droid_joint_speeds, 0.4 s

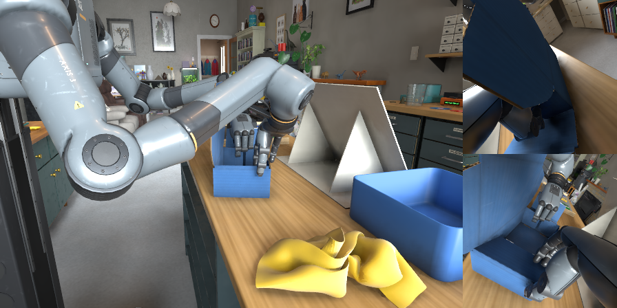R joints 16 27 -15 109 66 -88 -32, 496 -117 879, -16 10 -98, 33 94 4, 40, tips 16 6 124, 25 62 125, 6 64 123, -17 101 121. L joints 24 34 -29 101 77 -78 -55, 503 81 841, -1 -9 -100, 6 99 -9, 0, tips 16 -44 105, 25 -58 109, 6 -45 63, -14 -43 56. Torso joints 676. Base. Camera 250 -753 1096, 25 93 -27, 96 -27 -1

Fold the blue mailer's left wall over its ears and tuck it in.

[0.00, 0.00, 0.00, 0.00, 0.00, 0.00, 0.00, 0.84, 0.004, 0.017, -0.002, 0.000, 0.000, 0.000, 0.000, 0.000, 0.000, 0.002, -0.007, -0.003, 0.00, 0.00, 0.00, 0.00, 0.00, 0.00, 0.00, 1.00, 0.000, 0.000, 0.000, 0.000, 0.000, 0.000, 0.000, 0.000, 0.000, 0.000, 0.000, 0.000, 0.000, 0.000, 0.000, 0.000]
